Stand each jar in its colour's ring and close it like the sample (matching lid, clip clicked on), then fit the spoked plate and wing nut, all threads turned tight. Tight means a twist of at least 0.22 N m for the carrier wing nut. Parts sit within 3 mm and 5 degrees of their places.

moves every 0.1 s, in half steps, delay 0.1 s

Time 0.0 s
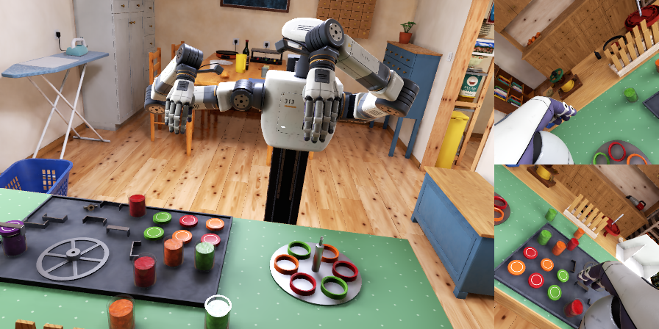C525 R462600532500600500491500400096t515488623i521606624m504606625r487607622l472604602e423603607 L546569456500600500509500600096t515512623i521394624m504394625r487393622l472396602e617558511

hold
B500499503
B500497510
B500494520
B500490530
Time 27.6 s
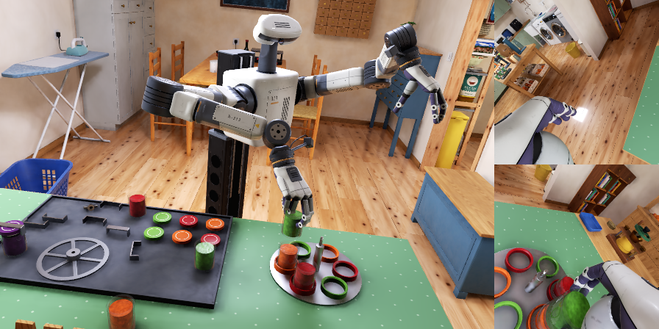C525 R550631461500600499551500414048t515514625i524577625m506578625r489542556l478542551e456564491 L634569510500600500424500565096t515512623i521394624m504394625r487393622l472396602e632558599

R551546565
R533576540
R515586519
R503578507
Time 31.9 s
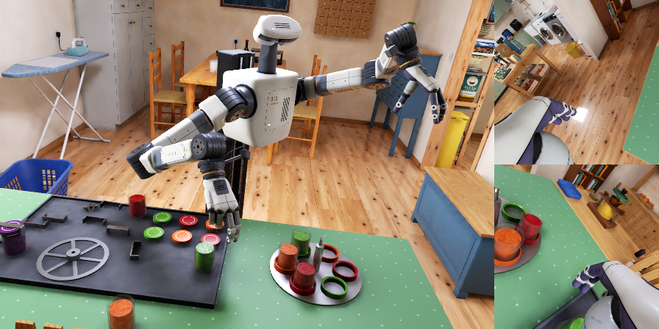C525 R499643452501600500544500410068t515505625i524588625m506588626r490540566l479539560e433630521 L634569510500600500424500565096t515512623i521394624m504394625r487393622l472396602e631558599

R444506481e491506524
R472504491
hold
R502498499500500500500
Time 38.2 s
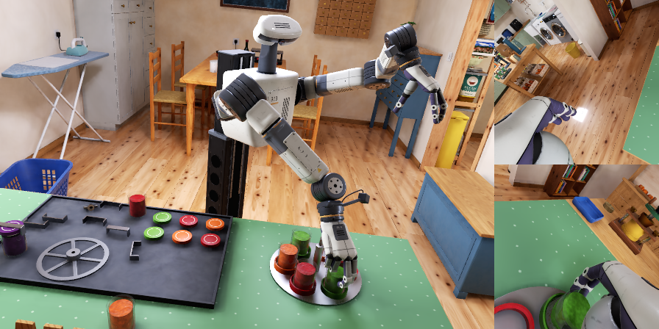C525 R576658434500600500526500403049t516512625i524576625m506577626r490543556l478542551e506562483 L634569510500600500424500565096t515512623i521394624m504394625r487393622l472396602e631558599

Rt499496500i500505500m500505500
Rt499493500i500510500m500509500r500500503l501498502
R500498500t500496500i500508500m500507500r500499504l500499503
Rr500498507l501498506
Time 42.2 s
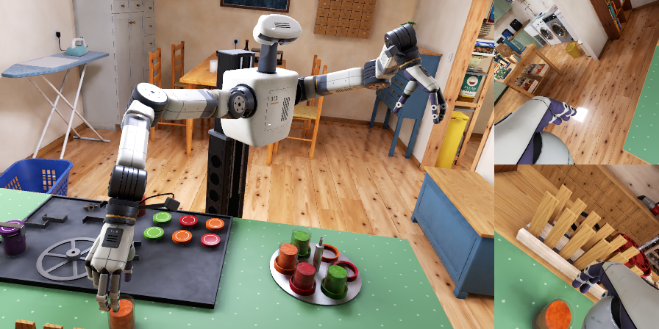C525 R451646395500600499492499400068t515505625i524588625m506588625r490540566l478539559e441577498 L634569510500600500424500565096t515512623i521394624m504394625r487393622l472396602e632558599

R498550501502502499500
R500558500t500505500i500494500m500494500
R502552499t500511500i500488500m500488500
R500538500t500511500i500488500m500488500
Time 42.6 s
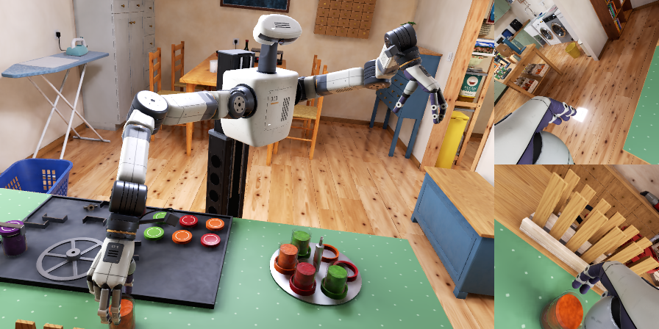C525 R451656395500600500491501400062t515508625i524584625m506585626r490540566l478539559e441582497 L634569510500600500424500565096t515512623i521394624m504394625r487393622l472396602e632558599

R499520503t500510500i500495500m500495500
Rt500502500
R500504500t501510499i499495499m500495498r500500498l501500498
Rt501517497i499490498m500490497r500500497
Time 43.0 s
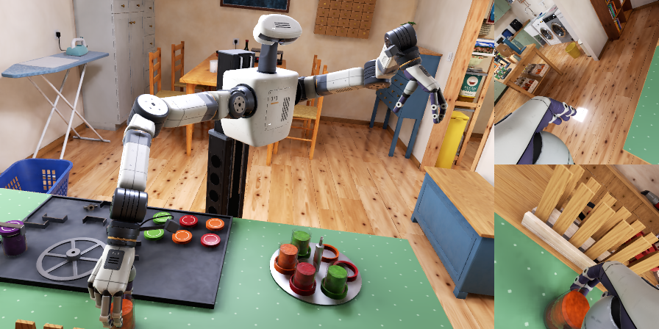C525 R451660395500600500491500400050t515513625i524578625m506578625r490541565l479539559e442585496 L634569510500600500424500565096t515512623i521394624m504394625r487393622l472396602e632558599

Rt502521496i499489498m500489497l501500497
Rt502522496i499488498m500488497r500500497
Ri499489499r500500497l500500498
R509492505l500500498
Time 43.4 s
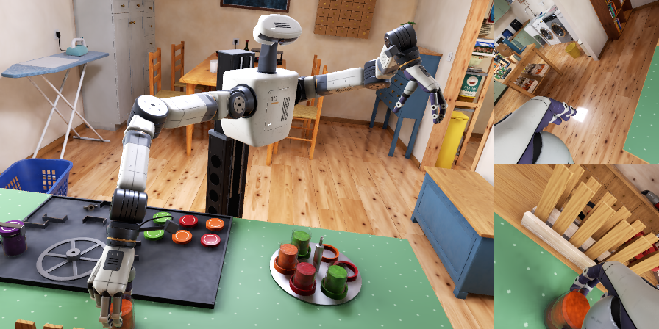C525 R450660395500600500491500400048t515514624i524577625m507577625r491540562l479539556e442585496 L634569510500600500424500565096t515512623i521394624m504394625r487393622l472396602e632558599

R524472514r500500497l500500498
R546454525
R570448539r499501497l500501498
R586454551
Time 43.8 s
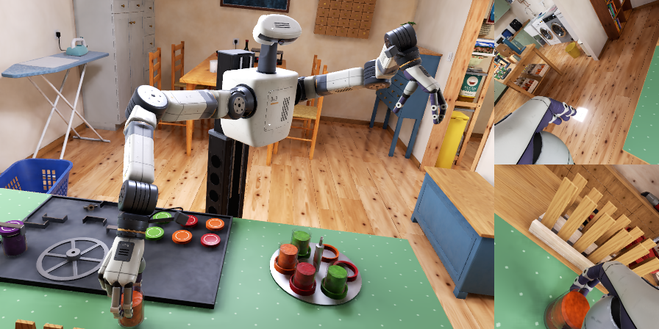C525 R457654398500600500491500400048t515514624i524577625m507577625r491540559l479539554e441578498 L634570510500600500424500565096t515512623i521394624m504394625r487393622l472396602e631558599

R594464554e510432513
R596470553t501522496r500501499l500501498
R599472554
R597470555
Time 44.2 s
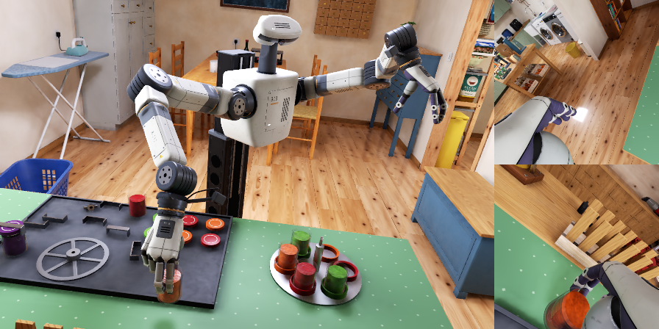C525 R479646411500600500491500400048t515514624i524577625m507577625r490542557l478541551e443563501 L634570510500600500424500565096t515512623i521394624m504394625r487393622l472396602e631558599

R597472555m499488498r500501499
R597472555
R597472555e512492492
R597472555e517496488
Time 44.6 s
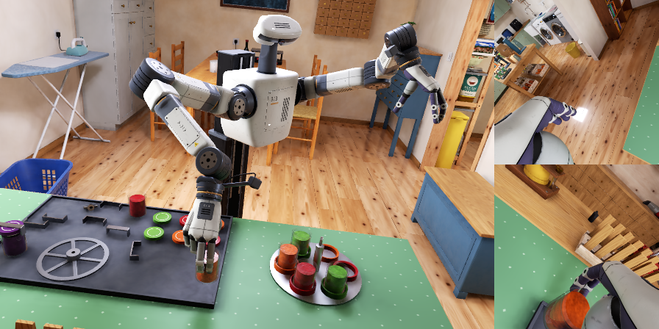C525 R496641421500600500491500400048t515514624i524577625m506577626r490542556l478541551e444560501 L634569510500600500424500565096t515512623i521394624m504394625r487393622l472396602e631558599

R597472555e520502482
R597474555e528500479
R597472555e540486478
R597472555e556470477
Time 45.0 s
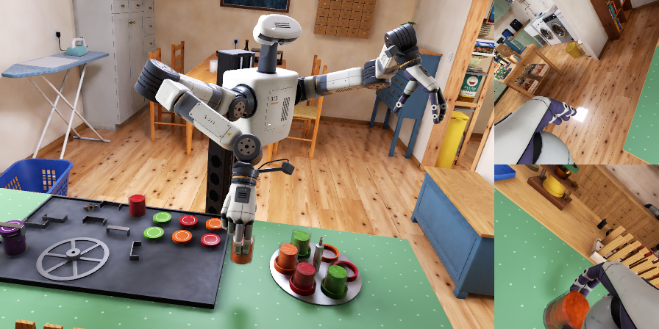C525 R516636433500600500491500400048t515514624i524577625m506577626r490542556l478541551e449560498 L634569510500600500424500565096t515512623i521394624m504394625r487393622l472396602e631558599

R599470554e568456481
R599470554e579448485
R599470554e585446488
R600472556e589450493
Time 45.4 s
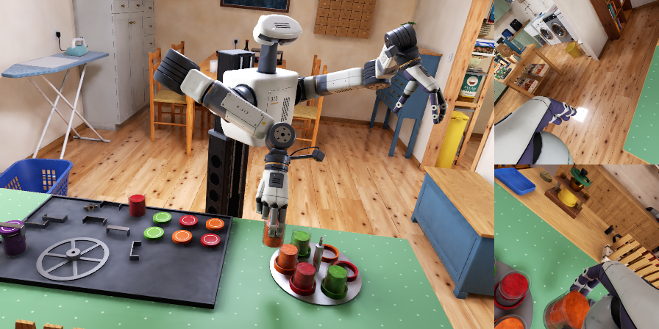C525 R536630444500600500491500400048t515514624i524577625m506577626r490542556l478541551e462552494 L634569510500600500424500565096t515512623i521394624m504394625r487393622l472396602e631558599

R598472557e590454499
R595472556e589462502
R596470553e578484494
R597478555e572512481
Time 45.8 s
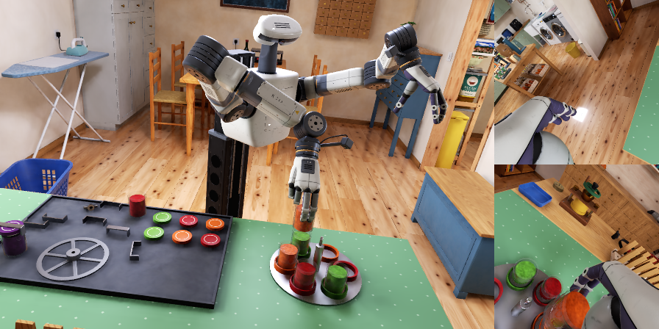C525 R556625456500600500491500400048t515514624i524577625m506577626r490542556l478541551e481542493 L634569510500600500424500565096t515512623i521394624m504394625r487393622l472396602e631558599

R597492555e577528477
R585522548e581526481
R566560534
R540590521
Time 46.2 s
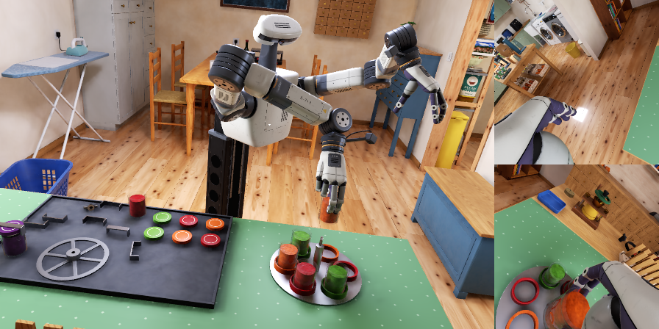C525 R574626467500600500491500400048t515514624i524577625m506577626r490542556l478541551e497545490 L634569510500600500424500565096t515512623i521394624m504394625r487393622l472396602e631558599

R517602510
R503596503
R497580499
R498550501
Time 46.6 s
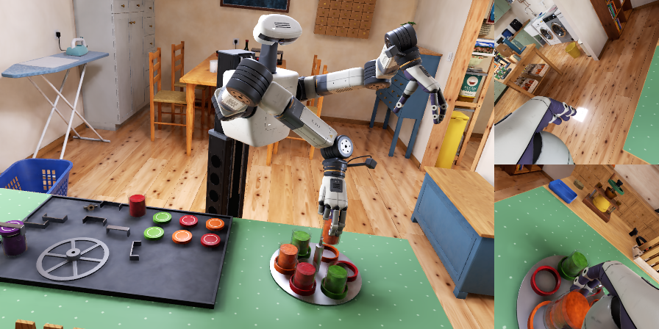C525 R578647469500600500491500400048t515514624i524577625m506577626r490542556l478541551e510553487 L634570510500600500424500565096t515512623i521394624m504394625r487393622l472396602e632558599

R498520501
R501502502
hold
hold
R500514500
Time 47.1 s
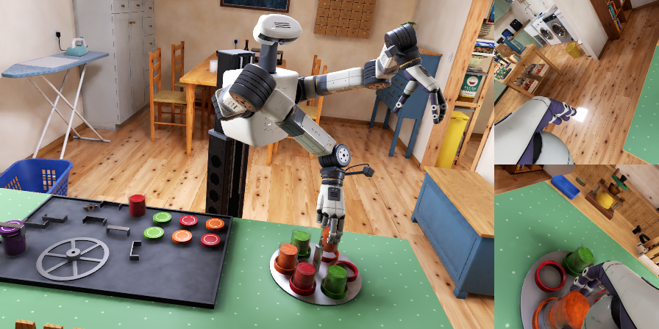C525 R578651469500600500491500400048t515514624i524577625m506577626r490542556l478541551e512556486 L634569510500600500424500565096t515512623i521394624m504394625r487393622l472396602e632558599

R500530500500498500500
R499536503
R501528502
R500516500
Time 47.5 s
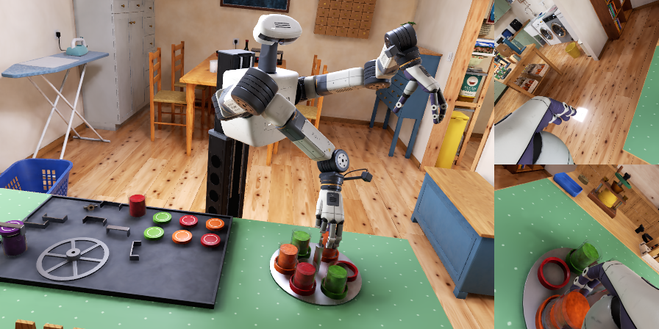C525 R578656469500600500492500400048t515514624i524577625m506577626r490542556l478541551e514558485 L634569510500600500424500565096t515512623i521394624m504394625r487393622l472396602e632558599

hold
hold
hold
Rt500517498i499492499m500491498
Rt500506500i500497500m500497500
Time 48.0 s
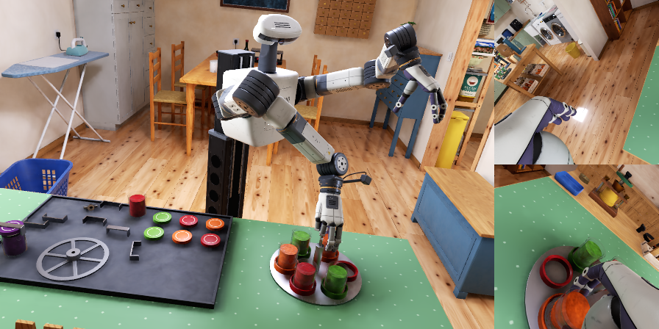C525 R578658469500600500492500400048t515513624i524576625m506577626r490542556l478541551e515559485 L634569510500600500424500565096t515512623i521394624m504394625r487393622l472396602e632558599

Rt500499500i500501500m500501500
Rt500497500i500503500m500503500
Rt500496500i500505500m500505500
Rt500493500i500510500m500510500r500500503l500500503
R500498500t500496500i500508500m500507500r500499504l500499503
Rt500499500i500504500r500498507l501498506
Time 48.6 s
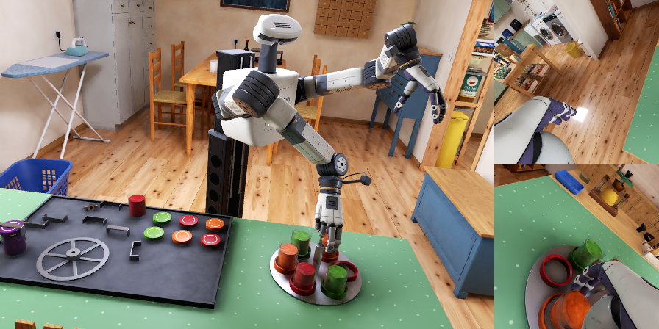C525 R578658469500600500492500400060t515508625i524583626m506583626r490542557l478541551e515559485 L634570510500600500424500565096t515512623i521394624m504394625r487393622l472396602e632558599

Rr500499504l500499504
R500498500r500500503l500500503
Rr500500502l500500502
Rr500500502
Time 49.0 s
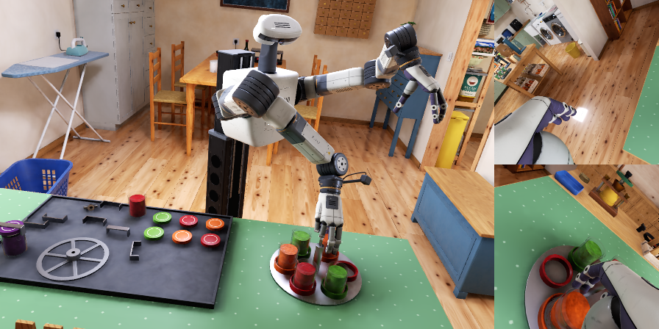C525 R578658469500600500492500400065t515507624i524587626m506587626r490541564l478540558e515559485 L634569510500600500424500565096t515512623i521394624m504394625r487393622l472396602e632558599

Rr500500502
Rl501500501
Rr500499501
R500486500t500499500i500502500m500502500
R500458500
R498428501i500501500
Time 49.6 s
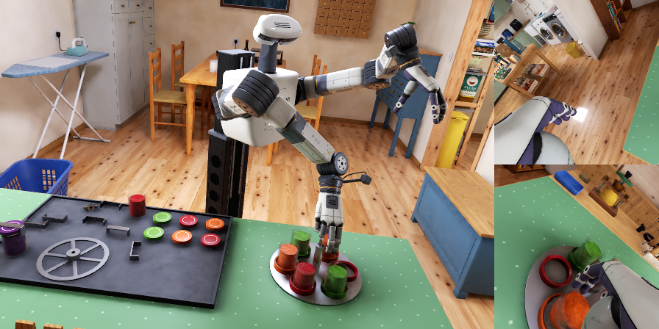C525 R578656469500600500492500400067t515506625i524588626m506588626r490540566l479539559e513557486 L634570510500600500424500565096t515512623i521394624m504394625r487393622l472396602e632558599

R492408501
R470406502498498501500
R442416502498494501500e407468507
R415444501500492500500
